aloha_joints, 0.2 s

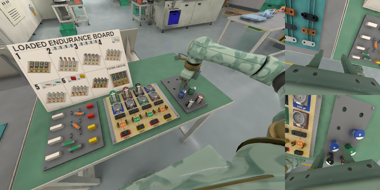R joints 65 72 -59 108 118 -113 42, 434 -396 89, 0 0 -100, 48 -88 0, 49. L joints 110 80 -99 108 131 -114 66, 415 435 164, 0 0 -100, 1 -100 0, 58. Torso joints 323. Base. Head -23 50. Camera 143 -30 495, 60 -25 -76, -39 -92 0
[1.926, 1.401, -1.723, 1.890, 2.286, -1.991, 1.153, 0.52, 1.133, 1.255, -1.031, 1.888, 2.056, -1.973, 0.735, 0.45, 0.323, 0.000, 0.000, 0.000, -0.398, 0.865]

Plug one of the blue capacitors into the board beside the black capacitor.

[1.926, 1.400, -1.723, 1.890, 2.285, -1.991, 1.154, 0.53, 1.084, 1.272, -1.023, 1.882, 2.010, -1.925, 0.619, 0.45, 0.323, 0.000, 0.000, 0.000, -0.397, 0.865]
